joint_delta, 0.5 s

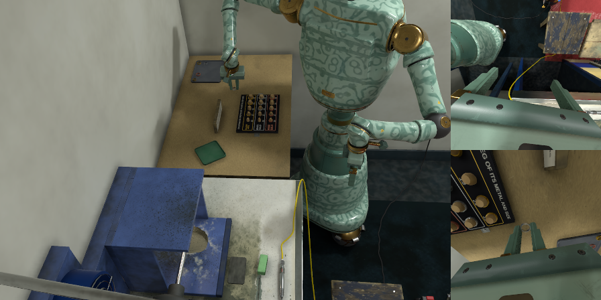R joints 56 96 -98 123 -135 70 -17, 200 -470 70, -12 -9 -99, 56 -83 1, 20. L joints 38 43 -40 110 106 -134 26, 414 263 139, 0 0 -100, 93 37 0, 110. Torso joints 430. Base. Camera 1426 641 1358, -49 -49 -72, -63 77 -10

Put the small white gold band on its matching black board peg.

R584325440583392645694480 L500500501500500500500500 B500500500
